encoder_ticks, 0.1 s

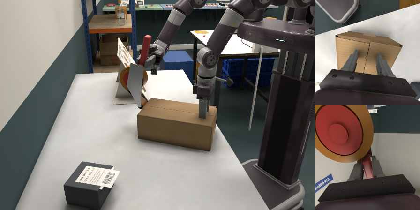R joints 13 68 27 55 -57 -70 14, 691 -155 1068, 78 63 -3, -62 76 -19, 27. L joints -18 74 4 71 0 32 -33, 524 42 886, 0 0 -100, 77 64 0, 53. Torso joints 854. Base. Camera 1206 797 1397, -47 -77 -43, -85 52 -1
2195,2816,2356,2673,1402,1246,2207,27,1848,2888,2088,2857,2047,2409,1675,53,854,0,0,2048

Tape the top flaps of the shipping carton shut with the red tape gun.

2170,2778,2395,2718,1434,1225,2167,0,1849,2901,2088,2847,2049,2411,1672,54,853,0,0,2048
